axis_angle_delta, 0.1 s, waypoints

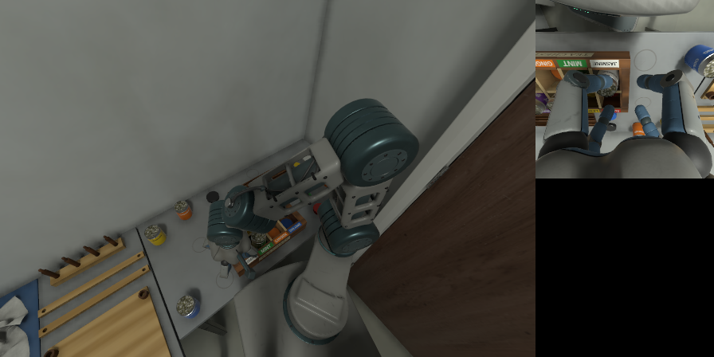R 267 172 126, 16 6 -99, 43 89 12, 61, tips 0 -40 158, 40 0 157, 0 40 158, -40 0 158. Base. Camera 12 138 757, 61 -20 -77, -31 -95 0

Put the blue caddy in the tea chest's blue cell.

position: -2.6 5.0 1.0; rotation: 0.08 -0.99 -0.14 2.0; gripper: 6.2; thumb: 0.0 -0.1 -0.1; index: 0.0 0.0 0.0; middle: 0.0 0.1 -0.1; ring: 0.0 0.0 0.0
base: 0.0 0.0 0.0
